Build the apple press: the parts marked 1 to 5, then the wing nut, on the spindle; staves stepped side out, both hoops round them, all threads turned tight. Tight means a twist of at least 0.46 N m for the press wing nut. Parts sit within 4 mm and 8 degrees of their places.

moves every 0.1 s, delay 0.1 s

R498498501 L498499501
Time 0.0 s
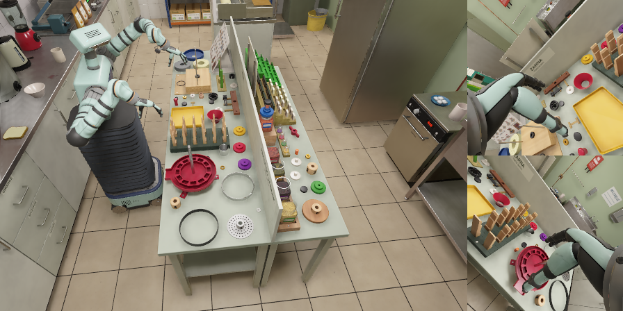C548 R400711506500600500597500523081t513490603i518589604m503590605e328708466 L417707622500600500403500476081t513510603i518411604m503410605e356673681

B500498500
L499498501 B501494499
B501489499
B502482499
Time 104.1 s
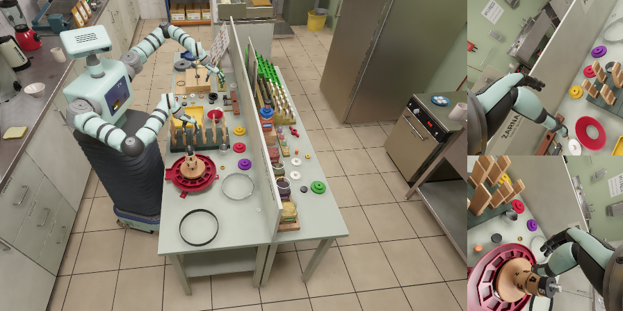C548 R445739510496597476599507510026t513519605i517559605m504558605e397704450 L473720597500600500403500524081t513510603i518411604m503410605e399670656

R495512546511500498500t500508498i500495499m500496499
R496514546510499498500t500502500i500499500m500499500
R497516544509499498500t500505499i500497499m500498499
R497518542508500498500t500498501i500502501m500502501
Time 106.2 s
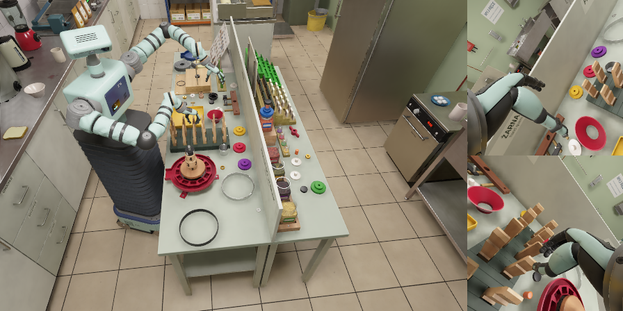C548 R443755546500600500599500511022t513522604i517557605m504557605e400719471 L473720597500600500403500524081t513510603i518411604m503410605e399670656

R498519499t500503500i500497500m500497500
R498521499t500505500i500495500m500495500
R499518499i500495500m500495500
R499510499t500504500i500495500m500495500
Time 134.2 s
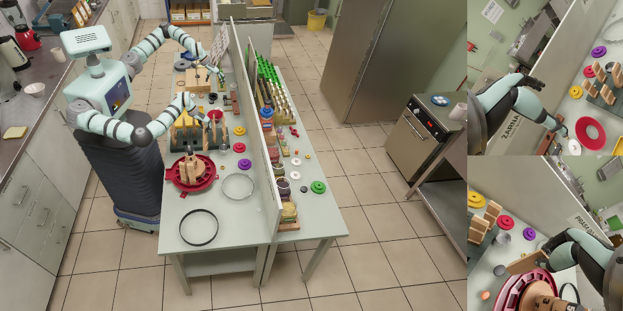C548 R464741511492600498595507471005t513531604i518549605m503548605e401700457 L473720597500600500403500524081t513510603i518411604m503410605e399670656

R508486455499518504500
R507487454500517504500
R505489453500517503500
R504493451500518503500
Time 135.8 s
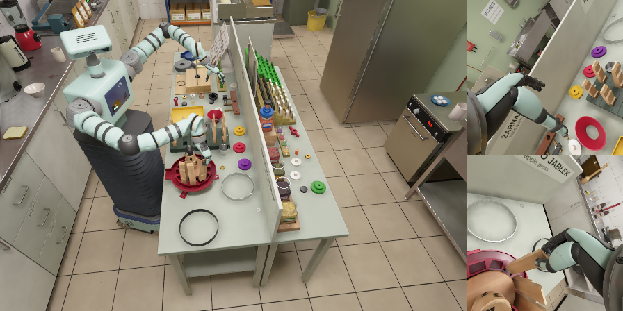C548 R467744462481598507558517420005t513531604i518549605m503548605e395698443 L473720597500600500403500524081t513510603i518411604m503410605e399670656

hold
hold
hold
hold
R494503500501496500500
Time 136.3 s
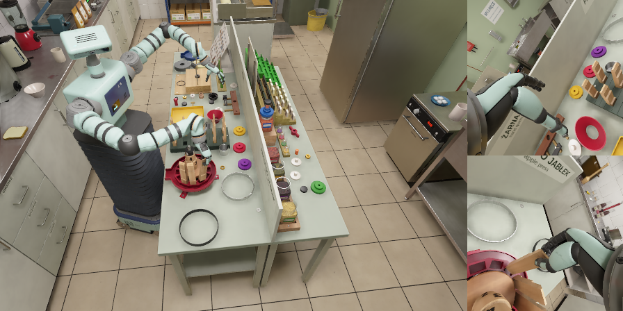C548 R467744462481598507558517420005t513531604i518549605m503548605e395698443 L473720596500600500403500524081t513510603i518411604m503410605e399670656

R490507500501493500500
R492506500
R497503500
R501501499
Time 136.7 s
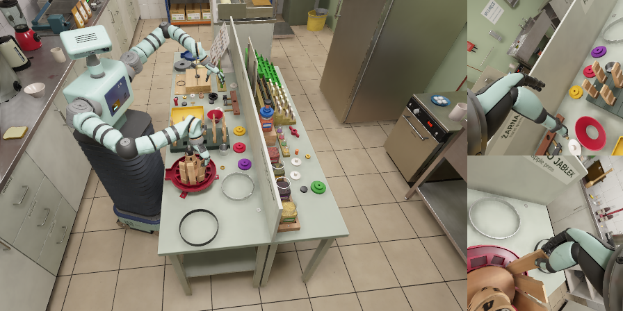C548 R465747463480598506563518424005t513531604i518549605m503548605e393700440 L473719596500600500403500524081t513510603i518411604m503410605e399670656

R504500499
R503499499500500499500
R499499499501500497500
R489501497501500492500
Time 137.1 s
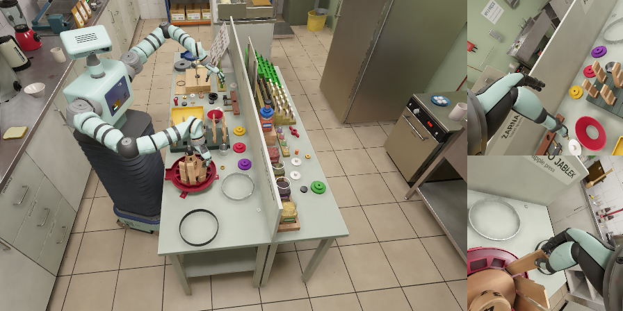C548 R466748462482598507563517424005t513531604i518549605m503548605e393700440 L473720597500600500403500524081t513510603i518411604m503410605e399670656

R481503498500500488500
R480504503497500489500
R485505509495500493500
R490506509495500496500
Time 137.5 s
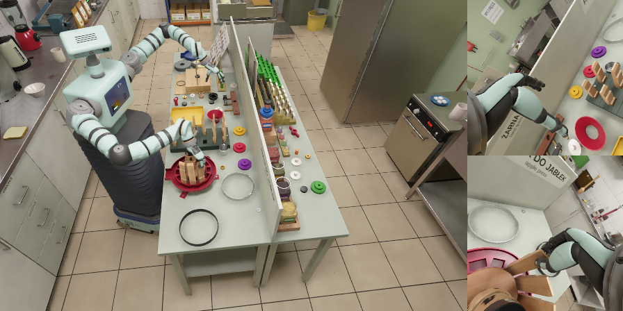C548 R459750463497600503565504424005t513531604i518549605m503548605e387703433 L472719596500600500403500524081t513510603i518411604m503410605e399670656

R494506507496500498500
R497504504498500499500
hold
hold
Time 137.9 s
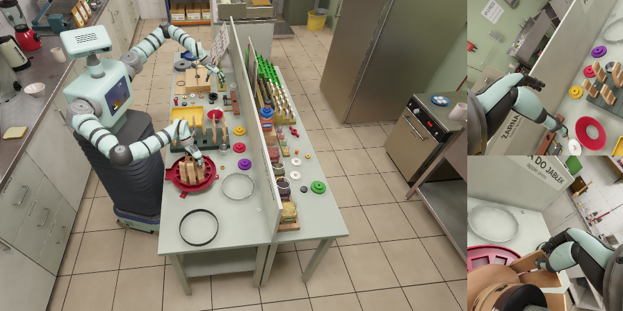C548 R458753465499600500565500424005t513531604i518549605m503548605e387704433 L473720597500600500403500524081t513510603i518411604m503410605e399670656

hold
Rt500510497i499494498m500496499
Rt500503499i500498499m500499499
Rt500499500i500501500m500501500
Rt500499500i500501500
Rt500498500i500502500m500502500
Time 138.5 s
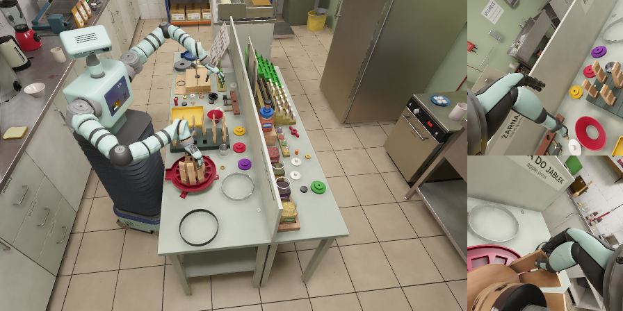C548 R458753465499600500565500424009t513529605i518550605m503550605e387704433 L473720596500600500403500524081t513510603i518411604m503410605e399670656

R498499499t500498500i500502500m500503500
Ri500502500
Rt500498500
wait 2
Rt500499500
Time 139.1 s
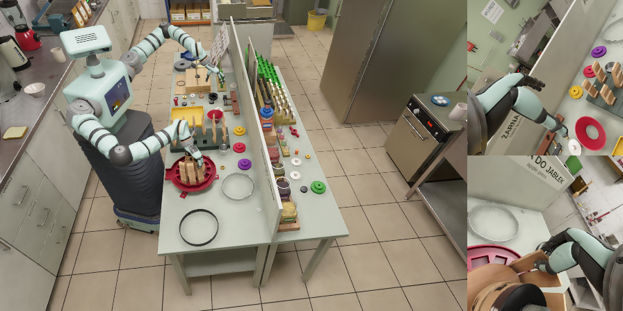C548 R458753465499600500565500424014t513526605i518553605m503553605e387704433 L473720596500600500403500524081t513510603i518411604m503410605e399670656

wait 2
R499486500t500498500i500502500m500503500
R500475503t500497500i500503500
R502474517500497500500t500497500i500504500m500504500
R505479533500493500500
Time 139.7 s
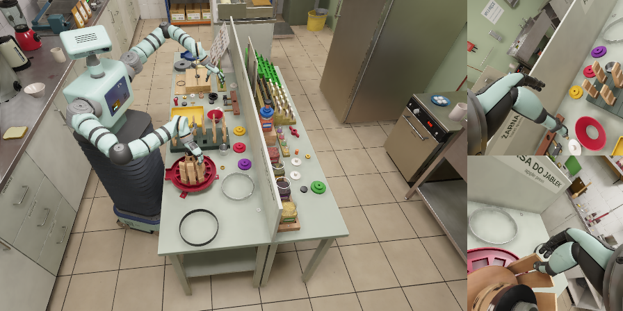C548 R459745468499600500566500425019t513523605i518555605m503555605e389700434 L473719596500600500403500524081t513510603i518411604m503410605e399670656

R508487545500490500500
R508495550500488500500t500499500
R504498552500486500500
R499499552500486499500
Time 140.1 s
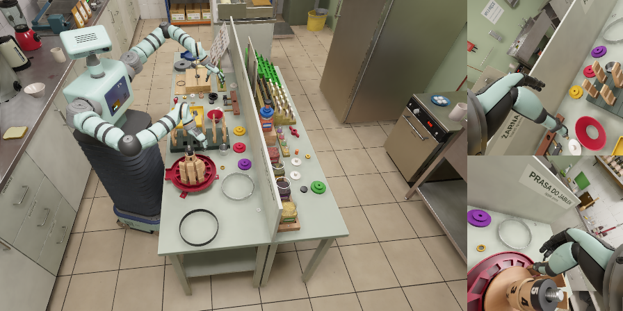C548 R462742490499600499578500438022t513522605i518557605m503557605e396699446 L473720597500600500403500524081t513510603i518411604m503410605e399670656

R491500551500485499500
R485502550501484500500
R482503549501483500500
R482504549501483500500
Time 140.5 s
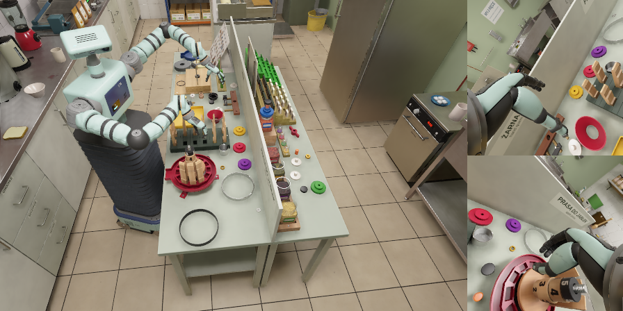C548 R457743512500600499591500458022t513522605i518557605m503557605e400701456 L473720597500600500403500524081t513510603i518411604m503410605e399670656

R483505549501483500500
R484506550501483500500
R485506550500484500500
R485506550500485500500
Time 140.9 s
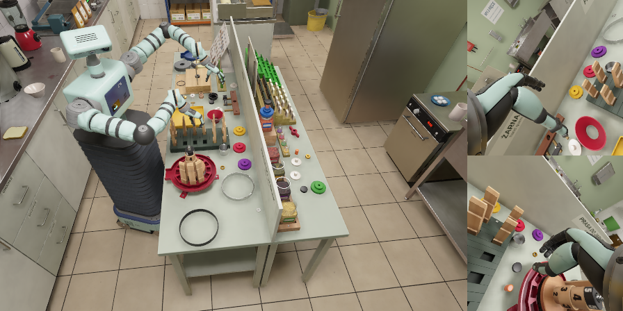C548 R450747535500600499599500483022t513522605i518557605m503557605e403704467 L473720597500600500403500524081t513510603i518411604m503410605e399670656

R485506549501485500500
R485507548501486499500
R486509547501488499500
R487510543501490500500
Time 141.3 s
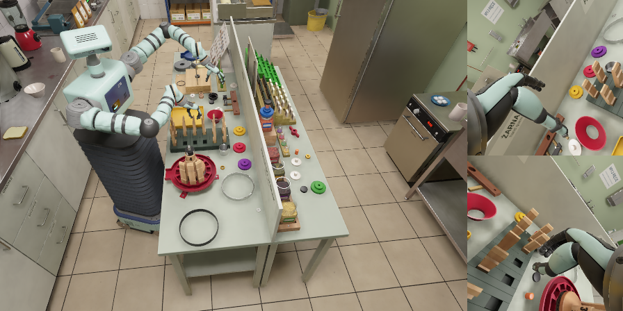C548 R443751557500600499600500504022t513522605i518557605m503557605e404707482 L473720597500600500403500524081t513510603i518411604m503410605e399670656

R490510531501493500500
R494509518501495500500
R496505507
hold
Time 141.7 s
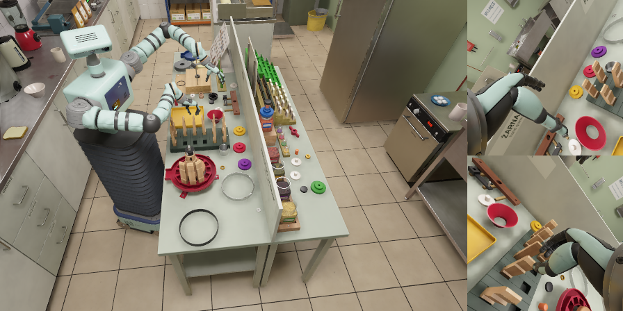C548 R441755566500600500599500512022t513522605i518557605m503557605e403709489 L473720597500600500403500524081t513510603i518411604m503410605e399670656

hold
hold
hold
R499509499
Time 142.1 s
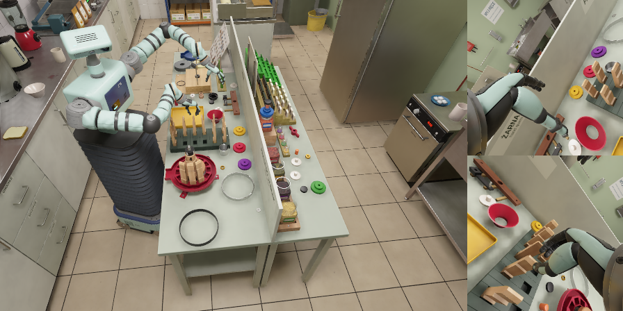C548 R440755566500600500599500512022t513522605i518557605m503557605e403710489 L473720596500600500403500524081t513510603i518411604m503410605e399670656

R499519499t500503500i500498500m500497500
R499521499t500505500i500496500m500495500
R498518499t500505500
R498510499t500505500i500496500m500495500
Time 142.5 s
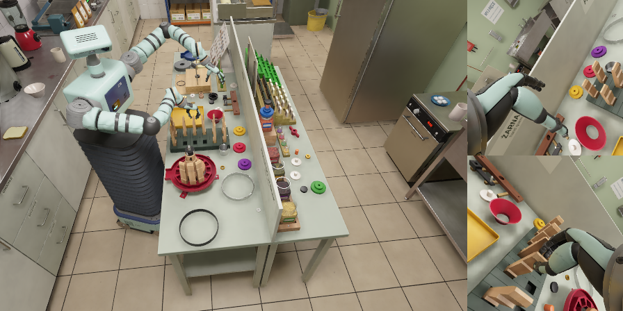C548 R441763566500600500599500511017t513525605i518554605m503554605e402714490 L473720597500600500403500524081t513510603i518411604m503410605e399670656

Rt500505500i500496500m500495500
Ri500496500m500495500
Rt500505500i500496500m500495500
Rt500500499i500496500m501500500
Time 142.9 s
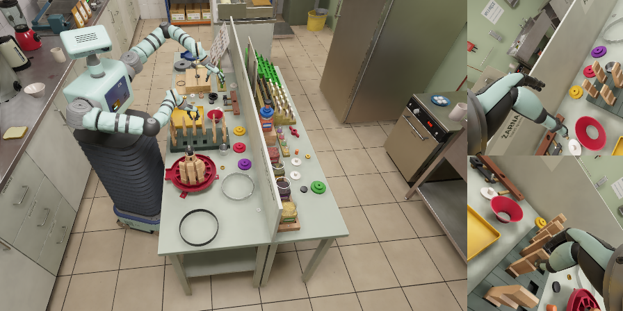C548 R440765566500600500599500511008t513529605i518550605m503549606e401715490 L473720597500600500403500524081t513510603i518411604m503410605e399670656

R499499499t500504498i500499499m500499499
Rt501510496i500496498m500497498
Rt501515495i500494497m500495498
R498496499i499493498
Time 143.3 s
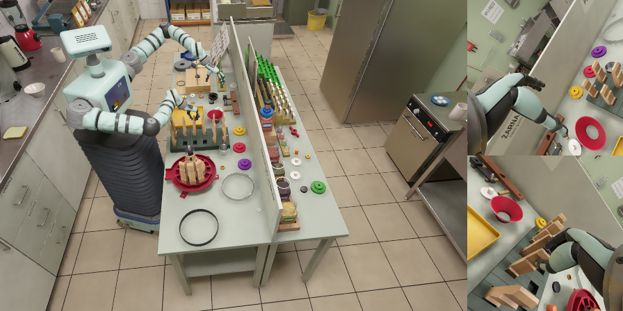C548 R441765566500600500599500511006t513530604i518549605m503549605e401715490 L473720597500600500403500524081t513510603i518411604m503410605e399670656

R498486499
R499475499m500495498
R498469498i500492497
R496468493500499499500
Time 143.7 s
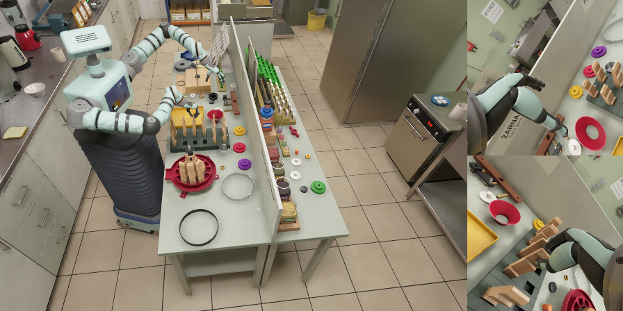C548 R440756566500600500599500512006t513531604i517550605m503549605e403711489 L473720597500600500403500524081t513510603i518411604m503410605e399670656

R492475477500497499500
R487482461499496499500
R484487451499494498500
R483489448499493497500
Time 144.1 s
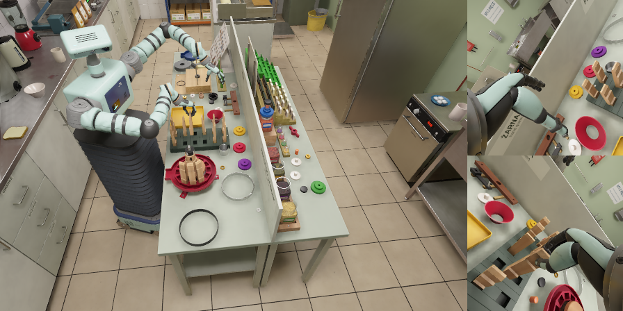C548 R436748551503600500598497518005t513531604i518549605m503549605e403708472 L473720597500600500403500524081t513510603i518411604m503410605e399670656

R483490447498492497500
R483491448498492498500
R482491448498492498500
R482490448498491497500
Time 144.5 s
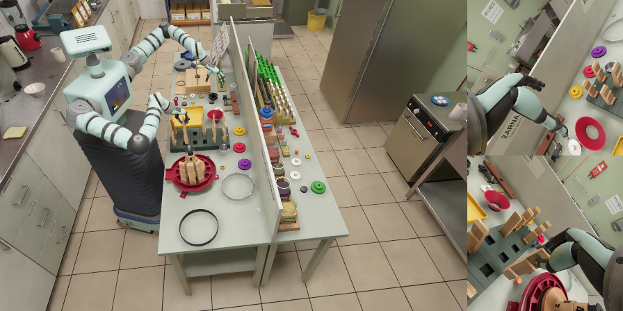C548 R430744529508600499595493530005t513531604i518549605m503549605e396707448 L473720597500600500403500524081t513510603i518411604m503410605e399670656

R482490447498491497500
R482489447499491497500
R482489448499491497500
R483489448499491497500m501494497
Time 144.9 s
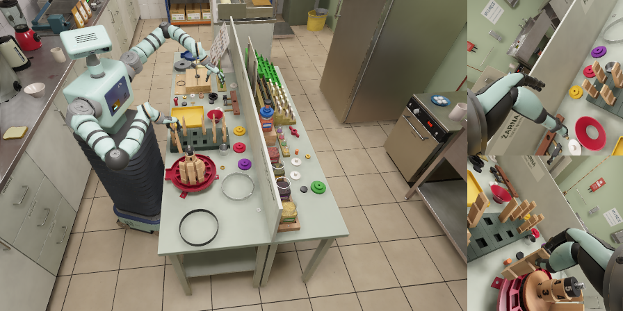C548 R424740509513599499590489541005t513531604i518549605m503549605e383706429 L473720596500600500403500524081t513510603i518411604m503410605e399670656

R486492447499491497500
R490496446499492497500
R494500445499493497500
R499505447500493498500
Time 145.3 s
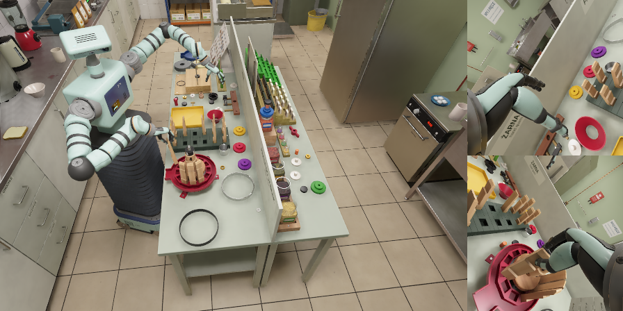C548 R419738482518598500583484554005t513531604i518549605m503548605e350696409 L473719596500600500403500524081t513510603i518411604m503410605e399670656

R503511458500494498500
R507514471499496498500
R506512485499498499500
R504507496
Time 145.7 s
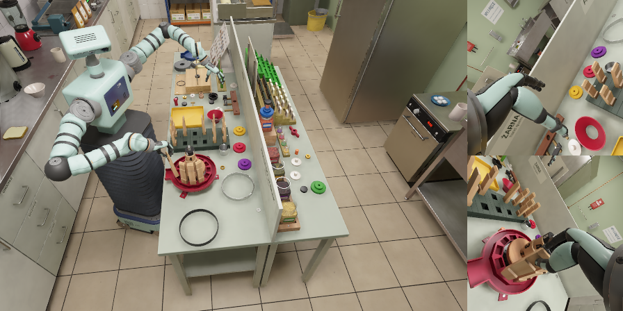C548 R422744469521598501579483559005t513531604i518549605m503548605e340693407 L473719596500600500403500524081t513510603i518411604m503410605e399670656

hold
hold
R498498501
hold
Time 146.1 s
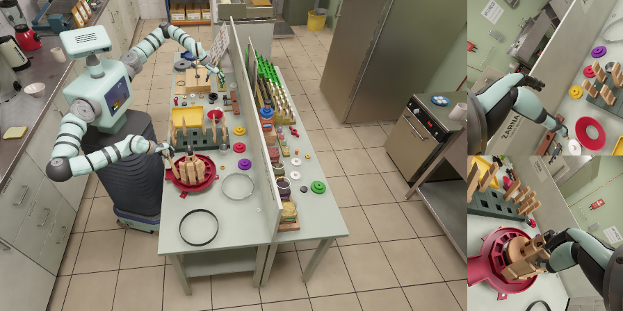C548 R423744469521598501579483559005t513531604i518549605m503548605e341694407 L473719596500600500403500524081t513510603i518411604m503410605e399670656

hold
hold
hold
hold
R499498502
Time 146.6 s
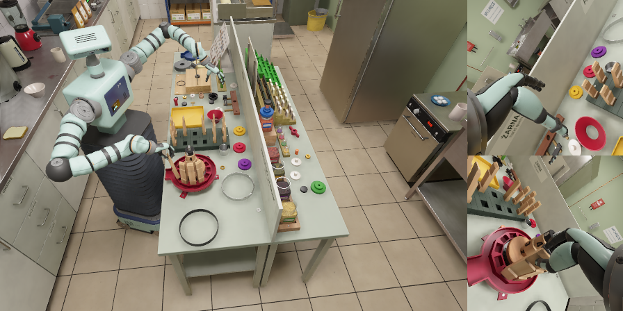C548 R423744469521598501579483559005t513531604i518549605m503548605e341694407 L473720596500600500403500524081t513510603i518411604m503410605e399670656

hold
hold
R499499500
hold
